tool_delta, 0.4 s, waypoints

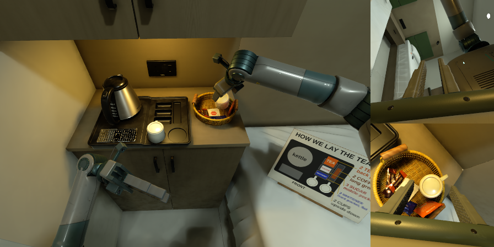R 166 470 620, -1 81 58, 79 -35 51, 82. L -61 470 174, 91 -11 -41, -17 -98 -10, 28. Base. Head -2 47. Camera 1468, 0 73 68, 100 0 0

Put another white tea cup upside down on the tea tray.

R481500561499500499500 L500500500 B500500500
